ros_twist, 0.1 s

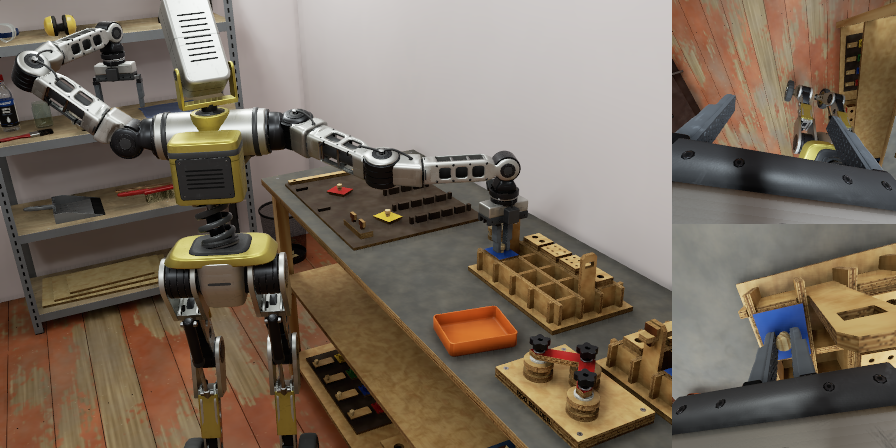R -183 -721 934, -1 1 -100, 38 -93 -1, 16. L 319 316 1220, 0 0 -100, 0 -100 0, 110. Base. Camera -1749 -358 1713, 91 2 -41, 0 -100 -6

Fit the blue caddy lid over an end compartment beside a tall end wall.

right_twist: {linear: {x: 0.000, y: 0.000, z: 0.000}, angular: {x: 0.00, y: 0.00, z: 0.00}}
right_gripper: {position: 0.030}
left_twist: {linear: {x: 0.000, y: 0.000, z: 0.000}, angular: {x: 0.00, y: 0.00, z: 0.00}}
left_gripper: {position: 0.110}
cmd_vel: {linear: {x: 0.000, y: 0.000}, angular: {z: 0.00}}
